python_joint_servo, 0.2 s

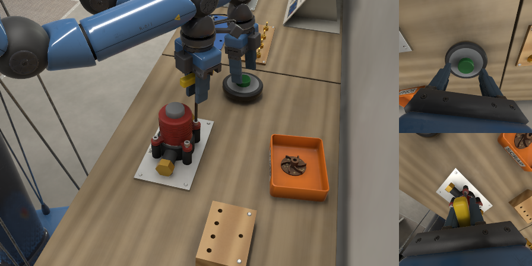R joints -48 31 70 0 -101 167, 442 183 153, 0 0 -100, 87 -49 -1, 22. L joints 29 11 85 6 -89 -41, 489 412 72, 15 -3 -99, 22 98 0, 66. Torso joints 831. Base. Camera 692 -474 711, -25 67 -70, 93 36 2
right.servo_j([-0.831, 0.545, 1.214, 0.005, -1.760, 2.910])
right.gripper.move(0.022)
left.servo_j([0.498, 0.195, 1.480, 0.104, -1.554, -0.711])
left.gripper.move(0.066)
torso.move(0.831)
base.move(0.000, 0.000, 0.000)

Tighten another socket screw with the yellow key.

right.servo_j([-0.833, 0.547, 1.231, 0.000, -1.780, 2.810])
right.gripper.move(0.000)
left.servo_j([0.498, 0.194, 1.482, 0.104, -1.555, -0.711])
